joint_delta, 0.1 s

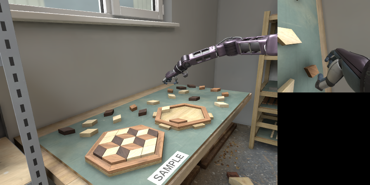R joints 90 69 -111 63 67 -33 3, 554 -574 73, 1 -50 -87, 100 2 0, 26, tips 13 12 91, 14 66 92, 5 36 62, -8 33 55, -18 32 50. Torso joints 590. Base. Camera 536 667 359, 18 -95 -26, -98 -18 -5

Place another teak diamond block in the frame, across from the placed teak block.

R457458507392546528479499t500500500i500500500m500500499r500500500l500500499 B500500500
